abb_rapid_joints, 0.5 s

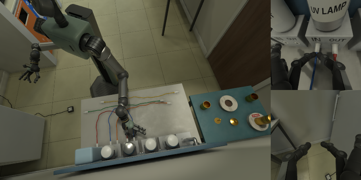R joints -24 5 46 135 -69 -15 129, 438 -317 122, 88 32 -35, 34 -94 -1, 26, tips 0 -23 145, 23 102 129, 0 21 147, -23 103 129. L joints -7 23 36 105 -11 -69 108, 465 683 51, 43 58 -69, 62 -75 -25, 0, tips 0 11 144, 23 -94 135, 0 -6 146, -23 -94 137. Torso joints 752. Base. Camera 514 786 1138, -34 -21 -92, -43 90 -5
T_ROB_R: MoveAbsJ [-24.3,5.0,46.4,135.4,-69.0,-14.6,128.9], vmax, fine, tool0;
T_ROB_R: g_MoveTo 26.2;
T_ROB_R: Set_thumb [0.0,-22.9,145.0];
T_ROB_R: Set_index [23.0,102.4,129.1];
T_ROB_R: Set_middle [0.0,21.1,146.7];
T_ROB_R: Set_ring [-23.0,102.8,128.8];
T_ROB_L: MoveAbsJ [-7.1,23.0,36.5,105.0,-11.0,-68.6,108.0], vmax, fine, tool0;
T_ROB_L: g_MoveTo 0.0;
T_ROB_L: Set_thumb [0.0,11.4,144.2];
T_ROB_L: Set_index [23.0,-94.3,135.5];
T_ROB_L: Set_middle [0.0,-6.0,146.2];
T_ROB_L: Set_ring [-23.0,-93.8,136.6];
Set_torso [752.2];
Set_base [0.0,0.0,0.0];

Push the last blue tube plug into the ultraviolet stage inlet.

T_ROB_R: g_MoveTo 26.7;
T_ROB_R: Set_thumb [0.0,-22.5,145.0];
T_ROB_R: Set_index [23.0,102.4,129.0];
T_ROB_R: Set_middle [0.0,20.6,147.0];
T_ROB_R: Set_ring [-23.0,102.6,129.3];
T_ROB_L: MoveAbsJ [-6.8,22.1,37.7,106.4,-12.1,-70.1,107.5], vmax, fine, tool0;
T_ROB_L: g_MoveTo 26.6;
T_ROB_L: Set_thumb [0.0,23.8,145.1];
T_ROB_L: Set_index [23.0,-103.1,128.7];
T_ROB_L: Set_middle [0.0,-22.1,146.4];
T_ROB_L: Set_ring [-23.0,-100.6,131.5];
Set_base [-0.3,-0.2,0.0];
